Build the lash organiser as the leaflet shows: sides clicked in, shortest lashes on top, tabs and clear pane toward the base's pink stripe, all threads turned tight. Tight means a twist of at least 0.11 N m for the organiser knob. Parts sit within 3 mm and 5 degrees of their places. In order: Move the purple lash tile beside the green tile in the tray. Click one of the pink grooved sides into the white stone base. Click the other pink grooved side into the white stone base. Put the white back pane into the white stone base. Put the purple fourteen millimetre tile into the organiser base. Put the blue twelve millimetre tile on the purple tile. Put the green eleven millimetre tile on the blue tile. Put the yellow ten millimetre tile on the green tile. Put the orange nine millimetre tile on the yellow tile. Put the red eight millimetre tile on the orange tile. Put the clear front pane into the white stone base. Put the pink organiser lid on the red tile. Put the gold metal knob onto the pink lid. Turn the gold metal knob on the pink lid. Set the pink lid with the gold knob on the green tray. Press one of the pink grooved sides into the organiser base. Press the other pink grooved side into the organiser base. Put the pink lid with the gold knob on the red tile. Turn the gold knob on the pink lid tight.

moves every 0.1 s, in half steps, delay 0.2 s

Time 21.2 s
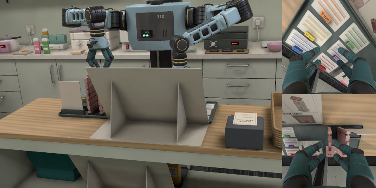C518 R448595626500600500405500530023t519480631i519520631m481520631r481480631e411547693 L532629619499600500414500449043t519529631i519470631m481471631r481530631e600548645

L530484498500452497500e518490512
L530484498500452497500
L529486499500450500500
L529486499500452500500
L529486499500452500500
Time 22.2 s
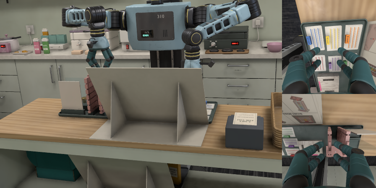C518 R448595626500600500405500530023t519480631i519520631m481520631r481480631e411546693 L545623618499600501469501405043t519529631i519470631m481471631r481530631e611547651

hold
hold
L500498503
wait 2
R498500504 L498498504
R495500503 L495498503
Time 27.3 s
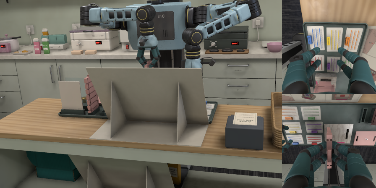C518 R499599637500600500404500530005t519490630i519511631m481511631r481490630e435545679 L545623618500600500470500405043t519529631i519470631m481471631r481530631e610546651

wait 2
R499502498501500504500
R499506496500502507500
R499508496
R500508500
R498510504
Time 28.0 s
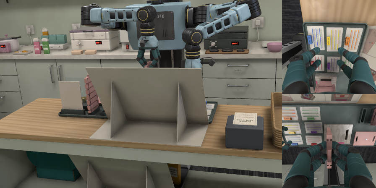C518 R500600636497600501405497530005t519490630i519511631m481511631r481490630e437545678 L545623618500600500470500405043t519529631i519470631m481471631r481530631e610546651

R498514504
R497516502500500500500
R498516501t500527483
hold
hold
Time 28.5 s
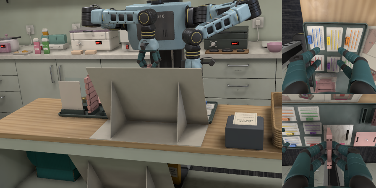C518 R499603636497600501405497530005t519490630i519511631m481511631r481490630e437547678 L545623618500600500470500405043t519529631i519470631m481471631r481530631e610546651

hold
R498498504
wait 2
R500504503
R500510503
R498516504
R498516504
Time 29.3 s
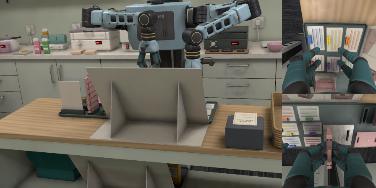C518 R500604636497600501405497530005t519490630i519511631m481511631r481490630e437547678 L545623618500600500470500405043t519529631i519470631m481471631r481530631e610546651

R498518504
R498522501
R498522501
Rt500528482i500459467
R498512501
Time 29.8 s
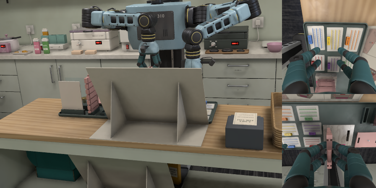C518 R499605636497600500405497530005t519490630i519511631m481511631r481490630e437548677 L545623618500600500470500405043t519529631i519470631m481471631r481530631e610546651

R498502501 L500500500
R498496501
R500492503
R500492503
hold
R500492503
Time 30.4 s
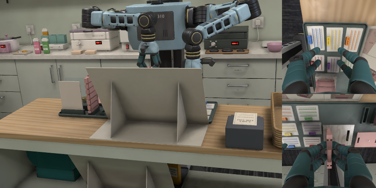C518 R499605636497600501405497530005t519490630i519511631m481511631r481490630e437548678 L545623618500600500470500405043t519529631i519470631m481471631r481530631e610546651

hold
R500492503
Rt500522487i500466477m500467477r500532478
Rt500508496i500487494m500487494r500512494
Rt500499500i500501500m500501500r500499500
Rt500497500i500503500m500503500r500497500
Rt500495500i500505500m500505500r500495500
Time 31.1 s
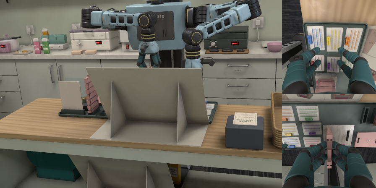C518 R499605636497600501405497530008t519489630i519513631m481512631r481489630e437548678 L545623618500600500470500405043t519529631i519470631m481471631r481530631e610546651

Rt500492500i500507499m500507499r500492500
Rm500506500
Rt500496501i500503500m500504500r500496500
R500498503
R500482503
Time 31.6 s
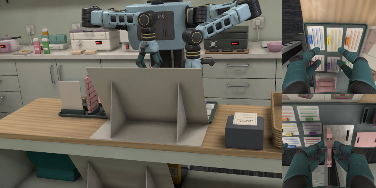C518 R499604636497600501405497530023t519481630i519520631m481520631r481481631e437547678 L545623618500600500470500405043t519529631i519470631m481471631r481530631e610546651

R498462504
R490448503
R477446499
R449456494
R426466489
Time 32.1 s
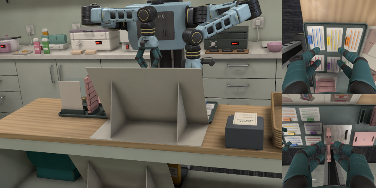C518 R497596635497600501405497530023t519480631i519520631m481520631r481481631e436544679 L545623618500600500470500405043t519529631i519470631m481471631r481530631e610546651

R399476486
R386480485499500498500
R376488488e429496541
R374494492
R373502495500500500500
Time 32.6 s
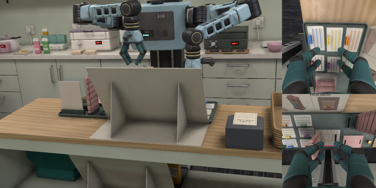C518 R475591632498600500405498530023t519480631i519520631m481520631r481481631e423543685 L545623618500600500470500405043t519529631i519470631m481471631r481530631e610546651

R376508498
R376512498500500500500
R380514500500500500500
R391512499
R407510500500500500500
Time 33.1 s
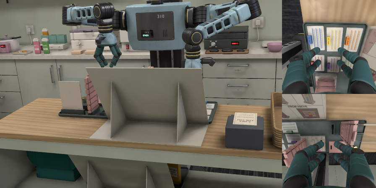C518 R448593631499600500405500530023t519480631i519520631m481520631r481481631e410545695 L545623618500600500470500405043t519529631i519470631m481471631r481530631e610546651

R427508501
R445504502500500500500
R467502502
hold
hold
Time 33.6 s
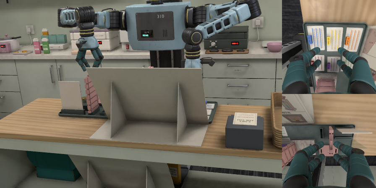C518 R435595631500600500405500530023t519480631i519520631m481520631r481481631e404547701 L545623618500600500470500405043t519529631i519470631m481471631r481530631e610546651

hold
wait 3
R501516502
R502534503
R502548503499502498500
R501548502
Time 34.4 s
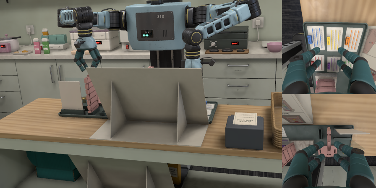C518 R435596631500600500405500530023t519480631i519520631m481520631r481481631e404548701 L545623618500600500470500405043t519529631i519470631m481471631r481530631e610546651

R500542503
R500534503
R501520504
hold
hold
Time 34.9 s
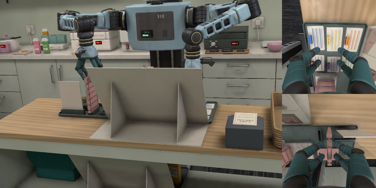C518 R435605631500600500405500531023t519480631i519520631m481520631r481481631e403552701 L545623618500600500470500405043t519529631i519470631m481471631r481530631e610546651

hold
Rt500505500i500495500m500496500r500504500
hold
Rt500505500i500495500m500496500
Rt500505500i500495500m500496500r500504500
Rt500505500i500495500m500496500r500504500
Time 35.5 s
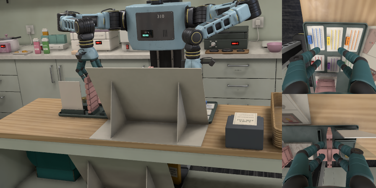C518 R435606631500600500405500531016t519485631i519516631m481517631r481483631e403552701 L545623618500600500470500405043t519529631i519470631m481471631r481530631e610546651

Rt500505500i500495500m500496500
Rt500501500i500500499m500496501r500504501
Rt500500499i500500499m500501500r500504500
Rr500504500
Rt500513494i500481492m500482491r500516492
Rt500524488i500465480m500465480r500531480
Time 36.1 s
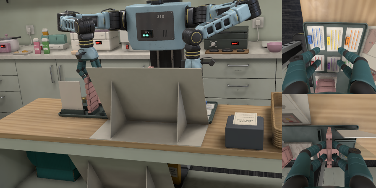C518 R435606631500600500405500531011t519488631i519515631m481515632r481489631e403552701 L545623618500600500470500405043t519529631i519470631m481471631r481530631e610546651

Rt500531480i500456466m500456466r500540467
R500496503t500530481i500458467m500458468
R500478503
R502458503t500529481
R520452508i500458467
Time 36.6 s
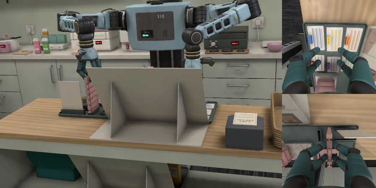C518 R435605631500600500405500531005t519491630i519512631m481512630r481491630e403552701 L545623618500600500470500405043t519529631i519470631m481471631r481530631e610546651

R541458513
R574476521e516482484
R599488528
R617490537
R623488542
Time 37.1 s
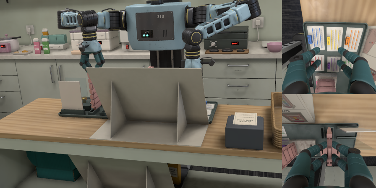C518 R443599633500600499405500531005t519491630i519512631m481512630r481491630e405548699 L545623618500600500470500405043t519529631i519470631m481471631r481530631e610546651

R617490544
R606498545
R582504540
R560508533
R535506522
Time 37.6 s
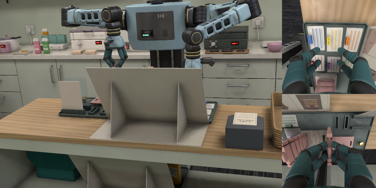C518 R470598642500600499405500531005t519491630i519512631m481512630r481491630e412546693 L545623618500600500470500405043t519529631i519470631m481471631r481530631e610546651

hold
hold
hold
hold
hold
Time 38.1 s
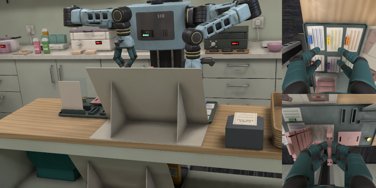C518 R474599644500600500405500531005t519491630i519512631m481512630r481491630e413546691 L545623618500600500470500405043t519529631i519470631m481471631r481530631e610546651

hold
R501494502501500502500
R502490503
R502492503
R500500503
R500508503
R500512503
R500514503
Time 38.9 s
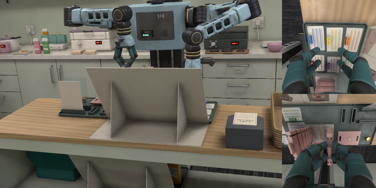C518 R474598644500600500405500531005t519491630i519512631m481512630r481491630e414546691 L545623618500600500470500405043t519529631i519470631m481471631r481530631e610546651

R500516503
R500512503498500501500
hold
hold
hold
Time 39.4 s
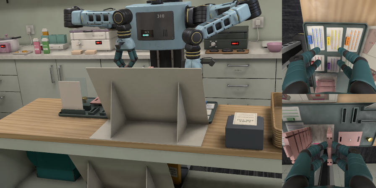C518 R474601644499600500405499531005t519491630i519512631m481512630r481491630e414547691 L545623618500600500470500405043t519529631i519470631m481471631r481530631e610546651

R500504503
R500510503
R500514503
R500516503
R497518502
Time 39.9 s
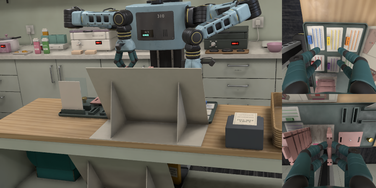C518 R475603644499600500405499531005t519491630i519512631m481512630r481491630e414548690 L545623618500600500470500405043t519529631i519470631m481471631r481530631e610546651

R497522502
R498522501
R500520503
R500512503
R500504503
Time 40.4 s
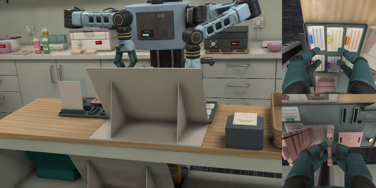C518 R474603644499600499405499531005t519491630i519512631m481512630r481491630e414548690 L545623618500600500470500405043t519529631i519470631m481471631r481530631e610546651

R500496503
R500492503
hold
R500492503
hold
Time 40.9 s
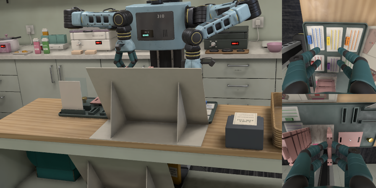C518 R474603644499600500405499531005t519491630i519512631m481512631r481491630e414548691 L545623618500600500470500405043t519529631i519470631m481471631r481530631e610546651

hold
Rt500516492i500475487m500476487r500522487
R500494503t500501500i500501500m500501500r500501500
Rt500498500i500502500m500502500r500498500
Rt500497500i500503500m500503500r500497500
Ri500501499
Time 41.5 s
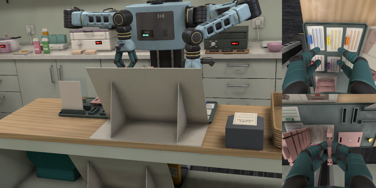C518 R474602644499600500405499531009t519489630i519515631m481515631r481489631e414548691 L545623618500600500470500405043t519529631i519470631m481471631r481530631e610546651

hold
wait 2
R500488503e503490500
R500470503e504480502
R494454502500504500500m500499500
R484452499500512500500t500499500r500498500
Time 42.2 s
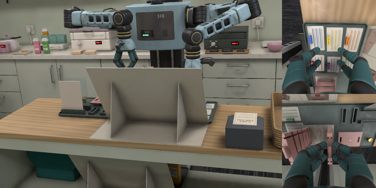C518 R474601644499600500405499531012t519487630i519516631m481516631r481487630e414546691 L545623618500600500470500405043t519529631i519470631m481471631r481530631e610546651

R468464496500522500500t500498500
R453484492500534500500t500497500m500501500r500497500
R441498490500542500500t500498501i500500501m500501500r500498501
R436506489500546500500
R433508489500546500500
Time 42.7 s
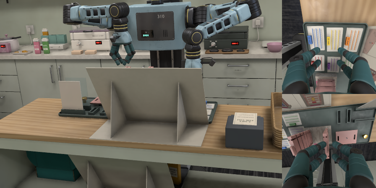C518 R469594643499600500410499544014t519485630i519516630m481515631r481485630e411544694 L545623618500600500470500405043t519529631i519470631m481471631r481530631e610546651

R433510489500546500500
R435508488500546500500t500499500
R435508488500546500500
R435508488500546500500
R435508488498546501500
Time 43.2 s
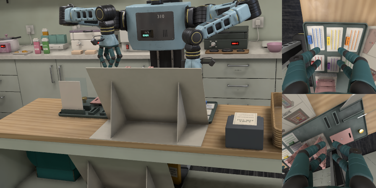C518 R455596640500600500431500572016t519484631i519516631m481516631r481484631e406545699 L545623618500600500470500405043t519529631i519470631m481471631r481530631e610546651

R435508488498546501500
R436508489498546501500
R436508489500546500500
R435508488500546500500
R435508488500546500500
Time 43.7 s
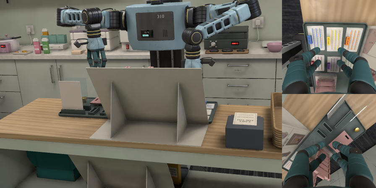C518 R440597637500600500460500592016t519484631i519516631m481516631r481484631e402547704 L545623618500600500470500405043t519529631i519470631m481471631r481530631e610546651

R435508488500546503500
R435508488500546503500
R436506489498546501500
R437506488500546500500e498498504
R437506488498546501500
